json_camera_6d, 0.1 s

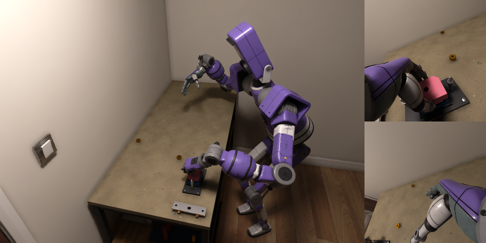R 52 -199 1565, -8 90 -42, -82 19 55, 96, tips 15 -12 123, 21 106 124, 4 106 125, -13 107 122. L 60 248 1252, 11 66 74, 97 10 -24, 50, tips 15 -13 124, 24 -78 125, 6 -78 125, -10 -43 56. Base. Camera 975, -5 -83 -56
{"right": {"position": [0.052, -0.199, 1.565], "rotation": [-0.574, -0.388, -0.721, -0.816, 0.189, 0.547], "gripper": 0.096, "thumb": [0.015, -0.012, 0.123], "index": [0.021, 0.106, 0.124], "middle": [0.004, 0.106, 0.125], "ring": [-0.013, 0.107, 0.122]}, "left": {"position": [0.060, 0.248, 1.252], "rotation": [0.232, -0.744, 0.626, 0.966, 0.102, -0.237], "gripper": 0.050, "thumb": [0.015, -0.013, 0.124], "index": [0.024, -0.078, 0.125], "middle": [0.006, -0.078, 0.125], "ring": [-0.010, -0.043, 0.056]}, "base": [0.000, 0.000, 0.000]}

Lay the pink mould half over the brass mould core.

{"right": {"position": [0.052, -0.199, 1.565], "rotation": [-0.574, -0.388, -0.721, -0.815, 0.189, 0.547], "gripper": 0.096, "thumb": [0.015, -0.012, 0.123], "index": [0.021, 0.106, 0.124], "middle": [0.004, 0.106, 0.125], "ring": [-0.013, 0.107, 0.122]}, "left": {"position": [0.061, 0.257, 1.258], "rotation": [0.233, -0.744, 0.626, 0.966, 0.102, -0.237], "gripper": 0.035, "thumb": [0.018, -0.049, 0.115], "index": [0.022, -0.059, 0.121], "middle": [0.005, -0.060, 0.120], "ring": [-0.010, -0.043, 0.056]}, "base": [0.000, 0.000, 0.000]}
